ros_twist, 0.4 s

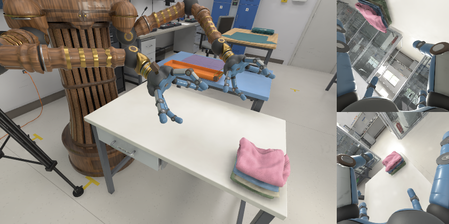R 826 188 919, 84 39 -38, -31 -22 -92, 149, tips 0 -84 179, 146 0 157, 0 84 179, -146 0 157. L 820 554 913, 92 -7 -38, -37 11 -92, 150, tips 0 85 179, 146 0 158, 0 -85 179, -146 0 158. Base. Camera 1206 -159 1231, -68 46 -57, 53 85 6

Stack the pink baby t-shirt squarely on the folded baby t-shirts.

finished: true
